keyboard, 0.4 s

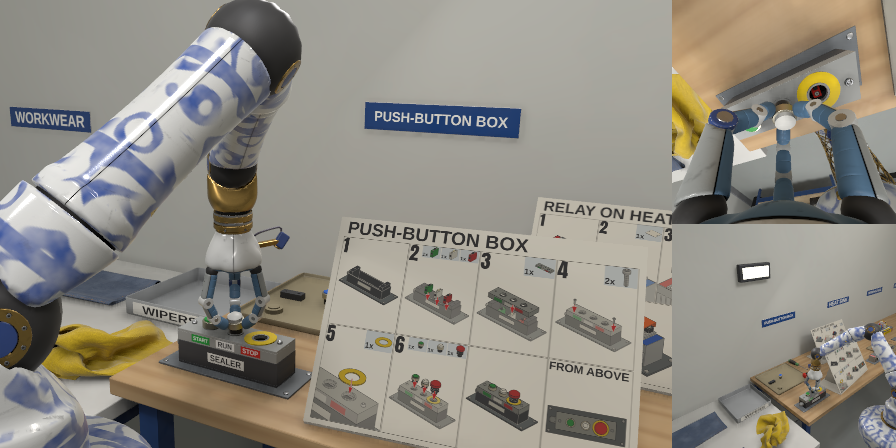R -152 377 921, 0 100 5, 15 5 -99, 24, tips 0 -20 146, 18 10 146, -18 9 146. Base. Camera 468, 1 23 97, 100 -3 0

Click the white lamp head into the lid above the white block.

> a1 r1 k3 x15
